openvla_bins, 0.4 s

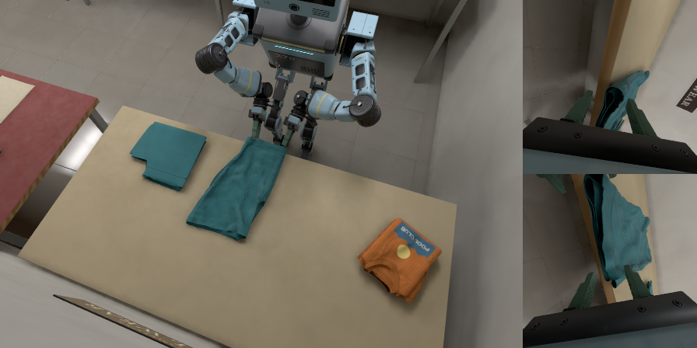R -27 -178 1456, -16 99 5, -20 2 -98, 51. L 109 -137 1429, -39 92 10, -19 3 -98, 60. Base. Camera 1239, -3 -45 -89

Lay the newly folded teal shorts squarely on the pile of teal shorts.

125 135 130 129 129 129 118 125 135 130 128 128 128 147 128 128 128
